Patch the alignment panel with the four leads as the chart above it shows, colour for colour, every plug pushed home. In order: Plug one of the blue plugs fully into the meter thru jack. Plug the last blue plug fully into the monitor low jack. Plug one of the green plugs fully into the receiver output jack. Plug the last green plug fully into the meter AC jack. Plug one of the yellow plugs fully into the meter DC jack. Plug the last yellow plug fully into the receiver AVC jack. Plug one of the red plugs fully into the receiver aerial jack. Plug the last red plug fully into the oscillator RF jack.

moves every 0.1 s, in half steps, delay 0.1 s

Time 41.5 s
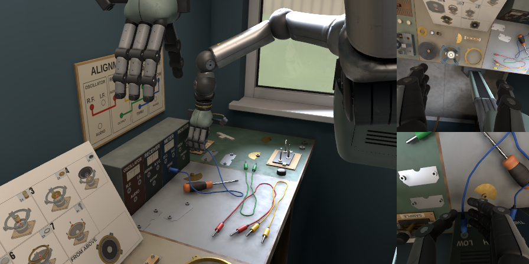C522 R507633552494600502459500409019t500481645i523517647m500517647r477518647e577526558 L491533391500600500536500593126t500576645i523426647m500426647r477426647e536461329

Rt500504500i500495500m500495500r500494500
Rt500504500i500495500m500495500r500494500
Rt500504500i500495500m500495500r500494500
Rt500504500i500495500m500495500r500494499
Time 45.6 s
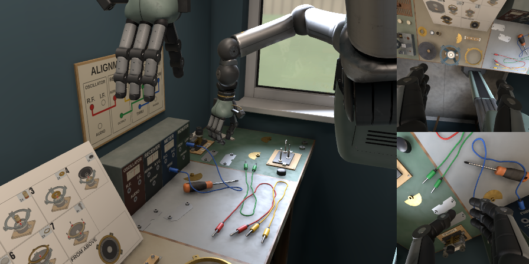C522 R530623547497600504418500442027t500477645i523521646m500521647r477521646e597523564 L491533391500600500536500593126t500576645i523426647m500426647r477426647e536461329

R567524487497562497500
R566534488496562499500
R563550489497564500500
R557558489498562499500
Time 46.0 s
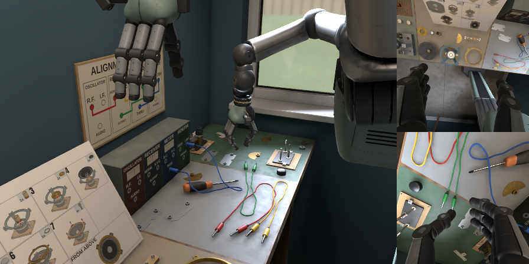C522 R546630545499600502400500492027t500477645i523521646m500521647r477521646e611529566 L491533391500600500536500593126t500576645i523426647m500426647r477426647e536461329

R548558491498548499500
R538552493497536500500
R525538495499520502500
R515524495
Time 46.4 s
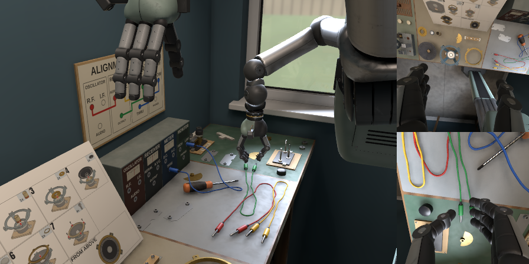C522 R556642543501600500403501526027t500477645i523521646m500521647r477521646e615533566 L491533391500600500536500593126t500576645i523426647m500426647r477426647e536461329

R508510497
hold
hold
hold
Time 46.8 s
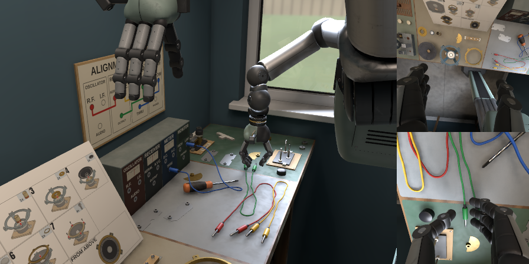C522 R557644543500600500404500526027t500477645i523521646m500521647r477521646e615534566 L491533391500600500536500593126t500576645i523426647m500426647r477426647e536461329

hold
R508508509500502500500
R514520517500504500500
R512532513500504500500
R506536505
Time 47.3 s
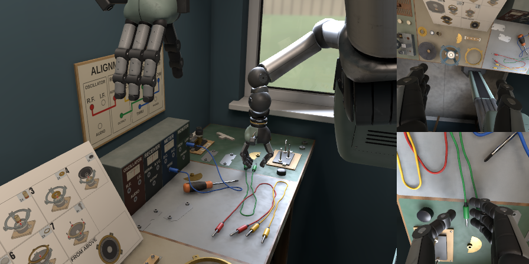C522 R559648546500600500404500528027t500477645i523521646m500521647r477521646e617534566 L491533391500600500536500593126t500576645i523426647m500426647r477426647e536461329

R503530500
R501520498
R501508498
R503508497
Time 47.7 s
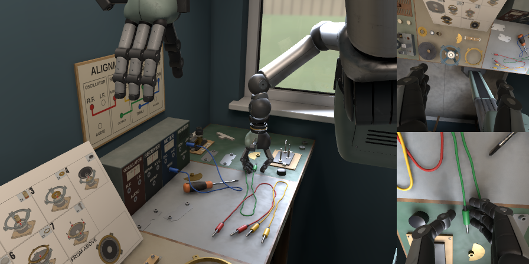C522 R559653546500600500404500529026t500477645i523521646m500520646r477521646e615536566 L491533391500600500536500593126t500576645i523426647m500426647r477426647e536461329

hold
Rr500500501
Rt500501500
R503506497t500504499i500499500m500499500r500499500
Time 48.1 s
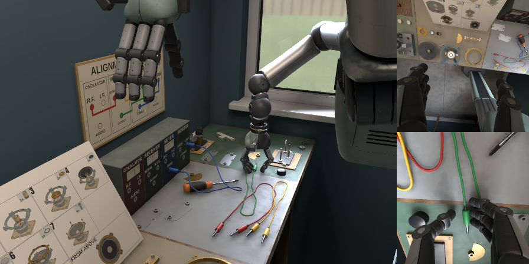C522 R559653546500600500404500529026t500477645i523520646m500520646r477521646e615536566 L491533391500600500536500593126t500576645i523426647m500426647r477426647e536461330

R503504497t500507498i500497499m500497499r500497499
hold
Rt500504499i500498500m500498500
Rt500501500r500499500
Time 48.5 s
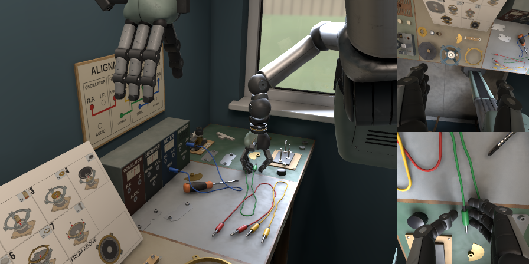C522 R558653546500600500404499529019t500482643i523519645m500518645r477519645e615536566 L491533391500600500536500593126t500576645i523426647m500426647r477426647e536461330

Rt500495502i500503502m500503502r500502502
Rm500504502
Ri500504501r500503501
Rt500497501i500503501m500504501
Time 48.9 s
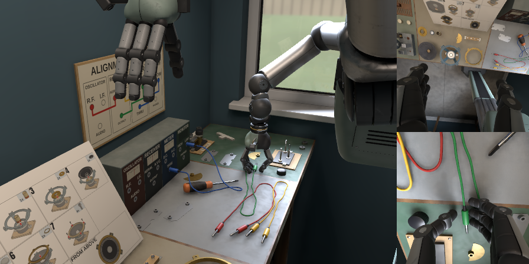C522 R559653546499600500404499529023t500479644i523520646m500520646r477520647e615536566 L491533391500600500536500593126t500576645i523426647m500426647r477426647e536461329

Rt500497501i500503501
Rt500499501i500501501m500501501r500500501
Rt500503500i500497500m500496500r500496500
Rt500504500i500496500
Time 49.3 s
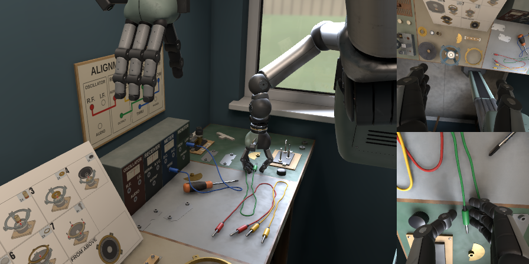C522 R559653546500600500404499529023t500479645i523520646m500519647r477520647e615536566 L491533391500600500536500593126t500576645i523426647m500426647r477426647e536461329

Rt500505500i500495500m500495500r500495500
Ri500495500m500495500r500495500
Rt500505500i500496500m500495500r500495500
Rt500505500i500495500m500495500r500495500
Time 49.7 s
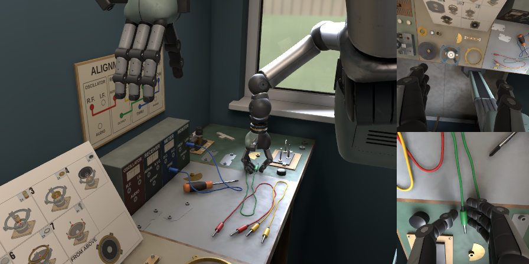C522 R559653546500600500404500528016t500482645i523515646m500515647r477515647e615536566 L491533391500600500536500593126t500576645i523426647m500426647r477426647e536461329

Rt500505500i500495500m500496500r500496500
Rt500505500
Rt500503499i500500499m500499500r500499500
Rt500507497i500499499m500496499r500497499
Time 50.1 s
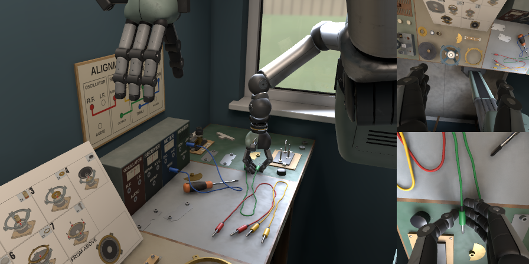C522 R559652546501600500404501528011t500483646i523510646m500512647r477511647e615536566 L491533391500600500536499593126t500576645i523426647m500426647r477426647e536461330

Rt500512494i500497498m500494497r500495497
Rt500513494i500496498m500494497r500495497
Ri500496499m500494498r500495498
hold
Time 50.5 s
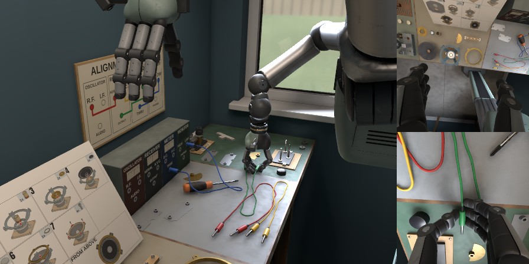C522 R559653546500600500404500528009t500486644i523509645m500511646r477510646e615536566 L491533391500600500536500593126t500576645i523426647m500426647r477426647e536461330

hold
hold
R497492500t500514495i500496499m500492498r500494498
R494478500t500518492i500494498m500490497r500491497
R490460494t500518491i500493496
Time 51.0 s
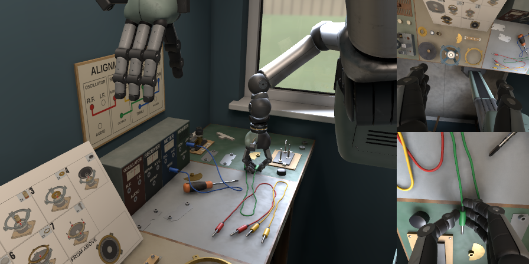C522 R558652546500600500404500529008t500487644i523509646m500512647r477510646e615536566 L491533391500600500536500593126t500576645i523426647m500426647r477426647e536461329

R486444483500498500500t500518491i500492496m500487495r500490496
R475430468500484500500
R461424453500470500500i500493497
R451430441500460500500
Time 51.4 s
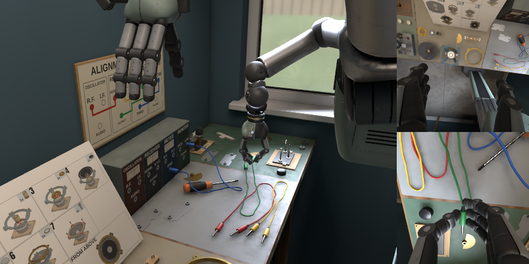C522 R554639541500600500402500521008t500488643i523508645m500513647r477511646e615533566 L491533391500600500536500593126t500576645i523426647m500426647r477426647e536461329

R446444437501454498500
R442464436501452498500
R440480432500452500500e407484485
R441492430498450499500e401488477
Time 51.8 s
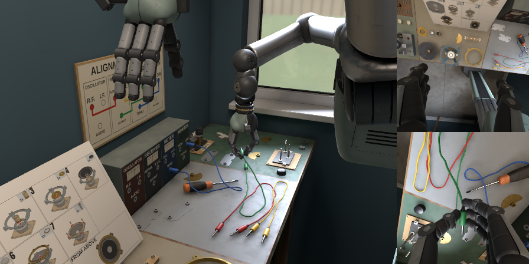C522 R540629526500600501402500482008t500488643i523508645m500513647r477511646e595529564 L491533391500600500536500593126t500576645i523426647m500426647r477426647e536461329

R443498434498450499500e408492475
R446506437499452502500e414500467
R446510437499452502500e417500464
R445512436500452500500
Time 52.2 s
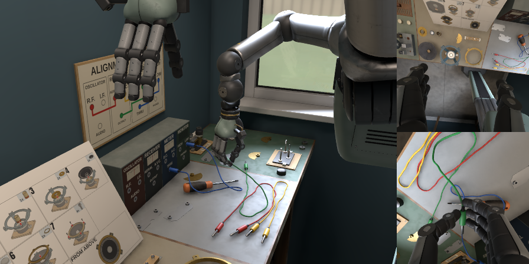C522 R529630514500600500413500451008t500488643i523508645m500513647r477511646e581528560 L491533391500600500536500593126t500576645i523426647m500426647r477426647e536461329

R442514439500452500500
R441518440499452502500
R436520439499452502500
R428522442499452502500
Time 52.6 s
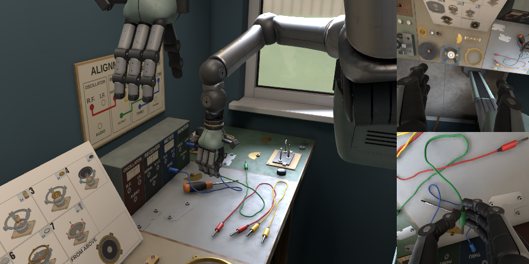C522 R514634498500600500440500420008t500488643i523508645m500513647r477511646e559530547 L491533391500600500536500593126t500576645i523426647m500426647r477426647e536461329

R422524453500454500500e427508431
R415526473500458500500e434504432
R416526496500466503500
R433522513500480503500
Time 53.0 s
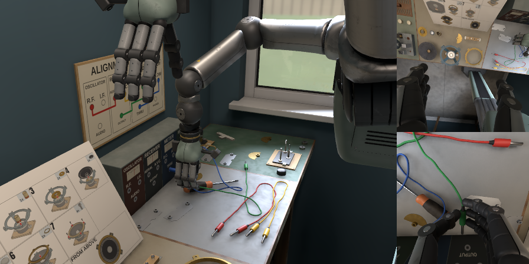C522 R495640492501600500467500406008t500488643i523508645m500513647r477511646e545532533 L491533390500600500536499593126t500576645i523426647m500426647r477426647e536461329

R450516520
R469510518
R484504510
R496502505
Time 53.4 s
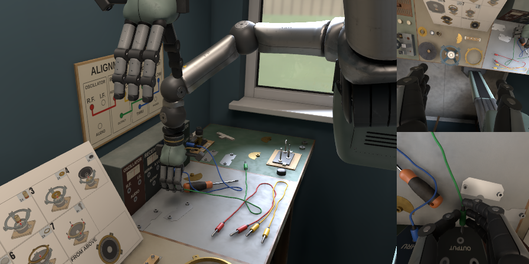C522 R487642495500600500470500405008t500488643i523508645m500513647r477511646e543533529 L491533391500600500536500593126t500576645i523426647m500426647r477426647e537461329

R502500501
hold
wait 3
R503498503
hold
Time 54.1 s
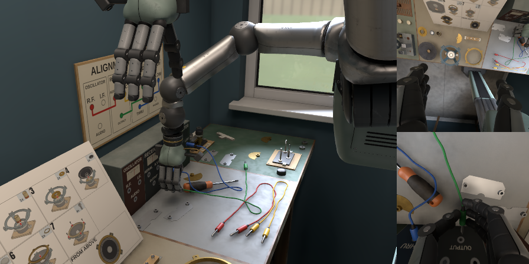C522 R487643495500600500470500405008t500488643i523507645m500513647r477511646e542534529 L491533391500600500536499593126t500576645i523426647m500426647r477426647e537461329

hold
hold
R493500508500502500500
R484500512500504500500
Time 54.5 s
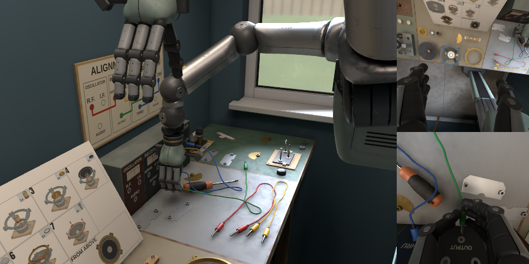C522 R487643496500600500470500405008t500488643i523507645m500513647r477511646e542534529 L491533391500600500536499593126t500576645i523426647m500426647r477426647e536461329

R485498511
R489498506
R490498505
R489498506
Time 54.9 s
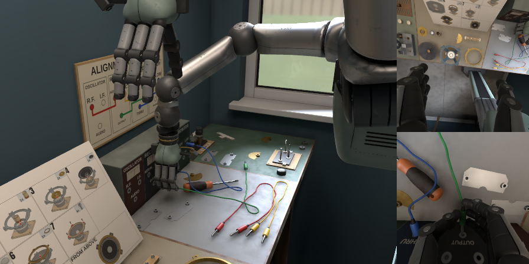C522 R483643498500600500468500405008t500488643i523507645m500513647r477511646e541534528 L491533391500600500536499593126t500576645i523426647m500426647r477426647e536461329

R489498506
R488498508
R489498506500500503500
R491498508502500504500
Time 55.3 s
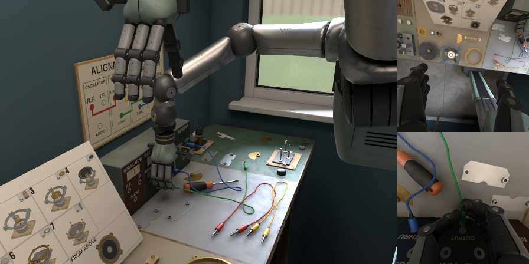C522 R480643499500600500469500405008t500488643i523507645m500513647r477511646e540535526 L491533390500600500536499593126t500576645i523426647m500426647r477426647e537461329

R495498506
R497498503
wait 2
R502498501m500487495
R504498501500502503500t500512495i500498499m500491497r500493497
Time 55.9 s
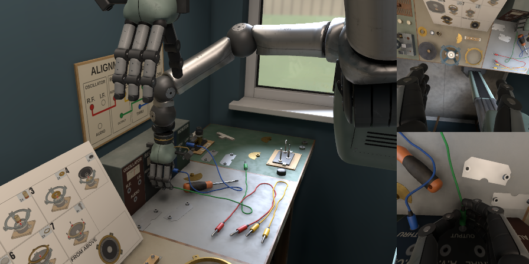C522 R479643500499600501469500405008t500488643i523507645m500513647r477511646e540535526 L491533391500600500536499593126t500576645i523426647m500426647r477426647e536461329

R510500498500506506500t500502499i500505501m500499499r500501499
R515504495503510508500t500494501i500510502m500504499r500506500
R521506492505512510500t500493501i500510501m500504499r500506500
R521504489504512511500t500493501i500508501m500504499r500505500
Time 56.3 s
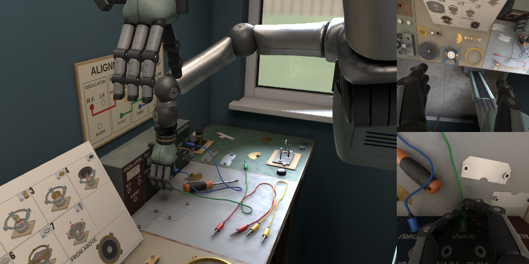C522 R481644499494600503464500407013t500485644i523513646m500515647r477515646e542535529 L491533391501600500536499593126t500576645i523426647m500426647r477426647e536461329

R512500492502508507500t500496501i500503500m500502500
Rr500501500
hold
Rt500501500
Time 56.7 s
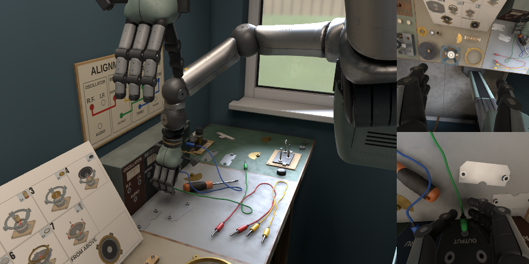C522 R482644498491599504459500409020t500480645i523518646m500518646r477518646e543536530 L491533391500600500536499593126t500576645i523426647m500426647r477426647e536461329

hold
hold
Rt500501500i500499500m500499500r500499500
Rt500505500i500496500m500496500r500495500
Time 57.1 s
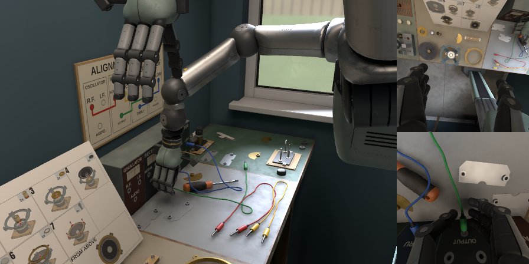C522 R482644498491599504459500409019t500481645i523518646m500518646r477518646e543536530 L491533391500600500536499593126t500576645i523426647m500426647r477426647e537461329

hold
Rt500505500i500496500m500496500r500495500
Rt500505500i500496500m500496500r500495500
Rt500505500i500496500m500496500r500495500
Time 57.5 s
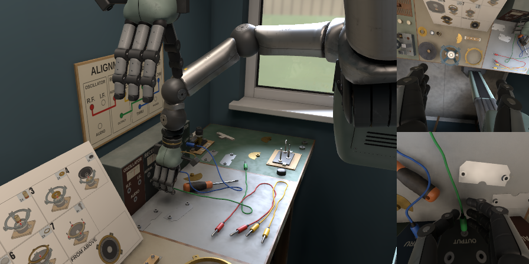C522 R482644498491599504459500409012t500485645i523514646m500514646r477514647e543536530 L491533391500600500536499593126t500576645i523426647m500426647r477426647e536461329

Rt500505500i500496500m500496500r500500499
Rt500499500i500496500m500496500r500501499
Ri500495500m500496500
Ri500495500m500501500
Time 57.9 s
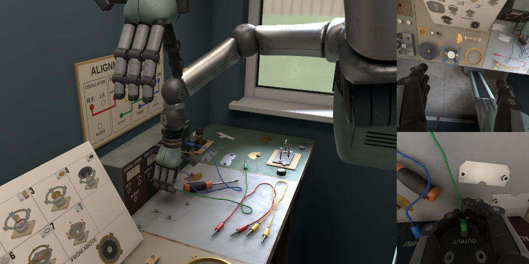C522 R482644498491599504459500409004t500488645i523510646m500510647r477514647e543536530 L491533391500600500536499593126t500576645i523426647m500426647r477426647e536461329

Ri500495500m500501500
Ri500495500
Ri500495500
Rt500504499i500499500m500498500r500499500
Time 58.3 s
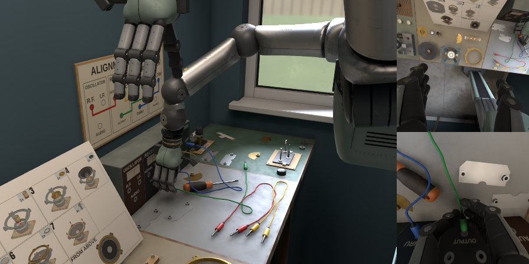C522 R482644498491599504459500409006t500486645i523504647m500510647r477514646e543536530 L491533391500600500536499593126t500576645i523426647m500426647r477426647e536461329

Rt500510496i500496498m500495498r500496499
Rt500516493i500493496m500492497r500492498
Rt500517492i500492496m500491496r500491497
R499498502
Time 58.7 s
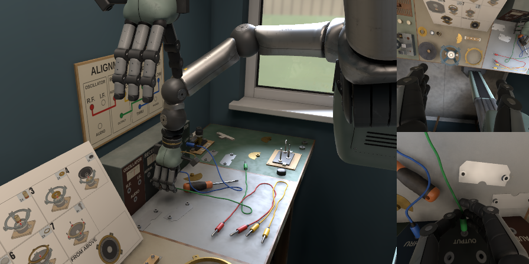C522 R482644498491599504459500409001t500490644i523501645m500509646r477513646e543536530 L491533391500600500536499593126t500576645i523426647m500426647r477426647e536461329

R493498505
R488498508
R484498510
R479498511
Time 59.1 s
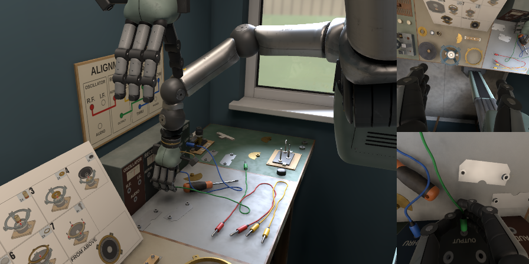C522 R481644498491600504460500408000t500491644i523499645m500509646r477513646e543536529 L491533390500600500536499593126t500576645i523426647m500426647r477426647e536461329

R475498513
R474496515500502503500
R477498511
R482498508
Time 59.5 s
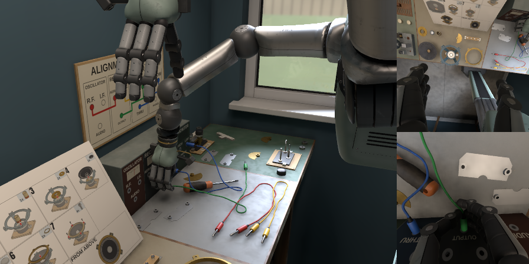C522 R479644500491600504460500408000t500491644i523498644m500509646r477513646e542537528 L491533390500600500536499593126t500576645i523426647m500426647r477426647e536461330

R483496507
hold
hold
hold
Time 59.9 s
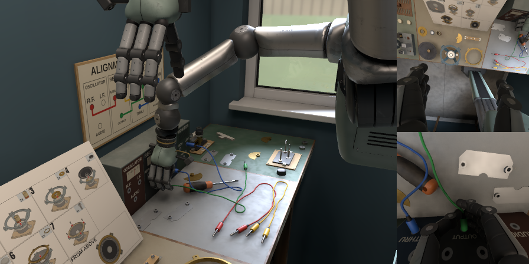C522 R478645500492600504460500408000t500491644i523497644m500509646r477513646e541537527 L492533390500600500536499593126t500576645i523426647m500426647r477426647e536461330

R481496510
hold
R479494508
hold
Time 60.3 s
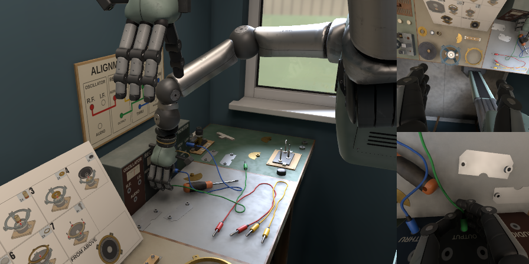C522 R478645500492600504460500408000t500491644i523497644m500509646r477513646e541537527 L492533390500600501536499593126t500576645i523426647m500426647r477426647e536461330

hold
R492494503t500511494i500501499m500493497r500493497e500488500
R503494500t500501498i500510502m500500499r500499499
R505496497t500490501i500519503m500509500r500505500
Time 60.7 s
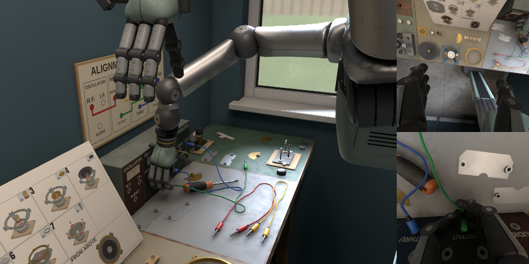C522 R479644500491600504460500409000t500491643i523498643m500509646r477513646e541536528 L491533391500600500536499593126t500576645i523426647m500426647r477426647e536461330

R505492497t500486501i500522503m500512500r500507500
R510476495t500486502i500517502r500508501
R517458493t500491501r500505500
R526440491t500497500i500503500r500502500
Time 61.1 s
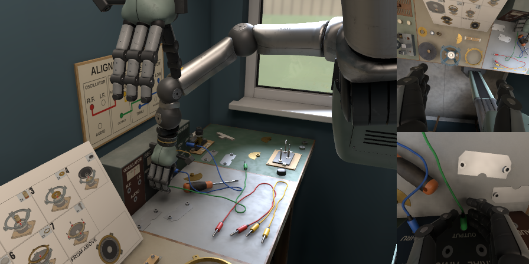C522 R479643499491599504459500409021t500480644i523518647m500519646r477519647e542534529 L491533391501600500536499593126t500576645i523426647m500426647r477426647e536461329

R541432493500502500500
R560438510498514499500
R577456533497528497500
R586472551498536496500e559484560
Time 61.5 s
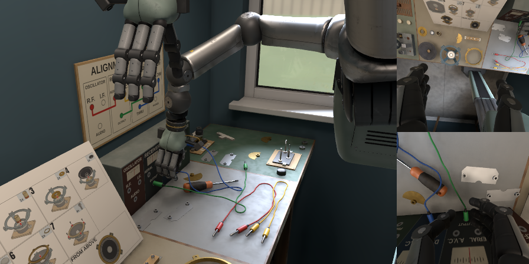C522 R490629500491599505453500412027t500477644i523521647m500521646r477521647e551526540 L491533390500600501536499593126t500576645i523426647m500426647r477426647e536461329

R583484560498540496500e562490557
R585494564498546496500e569498555 Le496498505
R581500563497548497500e573502553
R582502564497550497500
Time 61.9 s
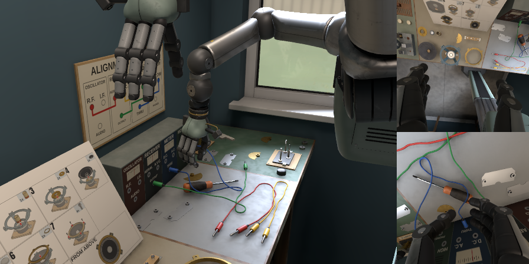C522 R508626513495600505427500431027t500477644i523521647m500521646r477521647e567525552 L491533391500600500536499593126t500576645i523426647m500426647r477426647e536461329

R579502564497552497500
R582512564495552496500
R579516564495552496500
R578524563497550497500
